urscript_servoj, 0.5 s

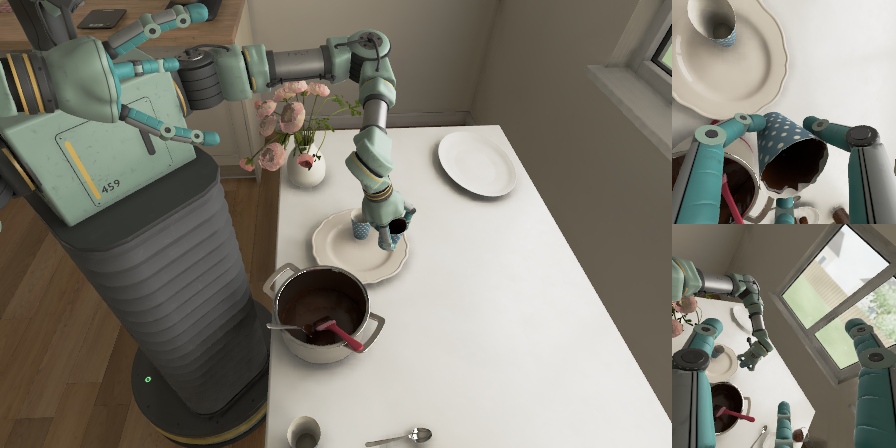R joints 93 24 -34 133 -118 79 -83, 326 57 672, 22 95 -22, 96 -17 21, 142, tips 0 -82 147, 71 41 147, -71 41 147. L joints 95 60 -112 115 -141 98 94, 461 379 203, 14 26 -96, 41 86 30, 50, tips 0 33 146, 29 -15 146, -29 -16 146. Torso joints 429. Camera 784 -181 919, -45 51 -73, 75 67 0
servoj([1.6216, 0.4272, -0.5963, 2.3207, -2.0586, 1.3850, -1.4533]) # right
rq_move(0) # right
set_thumb([0.000, -0.082, 0.147]) # right
set_index([0.071, 0.041, 0.147]) # right
set_middle([-0.071, 0.041, 0.147]) # right
servoj([1.6645, 1.0457, -1.9488, 2.0127, -2.4548, 1.7109, 1.6376]) # left
rq_move(165) # left
set_thumb([0.000, 0.033, 0.146]) # left
set_index([0.029, -0.015, 0.146]) # left
set_middle([-0.029, -0.016, 0.146]) # left
set_torso([0.429])

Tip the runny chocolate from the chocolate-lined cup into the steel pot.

servoj([1.6226, 0.4264, -0.5968, 2.3215, -2.0597, 1.3855, -1.4517]) # right
servoj([1.5989, 0.7669, -1.8284, 2.0398, -2.2826, 1.9441, 1.9325]) # left
rq_move(192) # left
set_thumb([0.000, 0.032, 0.146]) # left
set_index([0.025, -0.014, 0.145]) # left
set_middle([-0.025, -0.015, 0.145]) # left
